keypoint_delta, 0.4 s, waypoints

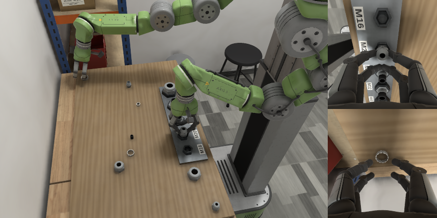R -380 783 981, -29 96 -3, 12 0 -99, 42, tips 18 -28 146, 18 29 146, -18 29 146, -18 -28 146. L 78 773 649, 0 100 -1, -99 0 -17, 21, tips 19 18 146, 18 -19 146, -18 -7 142, -18 4 142. Base. Camera 832, 1 72 69, 100 -1 0

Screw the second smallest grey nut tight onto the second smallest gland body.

R500500500499500504500500495t500499500i500500500m500500500r500500500 L514503496520499524481499478t500484494i500523491m500509495r500491496 B500500500
